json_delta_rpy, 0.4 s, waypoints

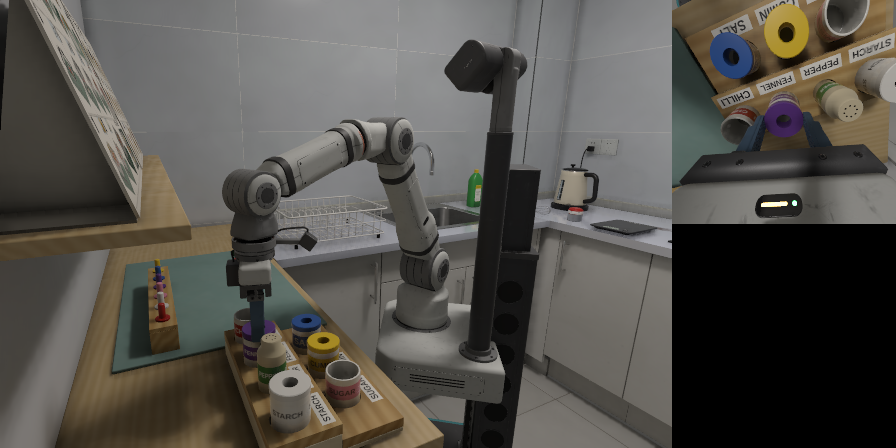R 336 501 112, 0 1 -100, -39 92 1, 53. Base. Camera 84 1053 435, 20 -95 -24, -98 -21 0

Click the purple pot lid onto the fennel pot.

{"arm": {"position": {"x": 0.1, "y": 0.1, "z": -16.2}, "grip": 0.39}, "base": {"forward": 0.1, "left": 0.0, "turn_left": 0.0}}
